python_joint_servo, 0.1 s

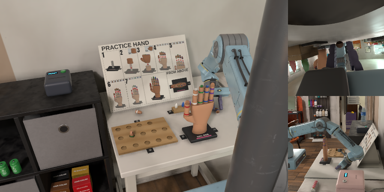R joints 18 67 0 65 -45 122 -45, 541 -169 17, -74 19 -65, -25 -97 -1, 23. Torso joints 471. Base. Camera -216 359 608, 83 -23 -51, -28 -96 -3
arm.servo_j([0.317, 1.166, -0.006, 1.127, -0.778, 2.125, -0.792])
arm.gripper.move(0.023)
torso.move(0.471)
base.move(0.000, 0.000, 0.000)

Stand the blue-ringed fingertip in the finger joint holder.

arm.servo_j([0.317, 1.163, -0.005, 1.139, -0.770, 2.112, -0.783])
arm.gripper.move(0.011)
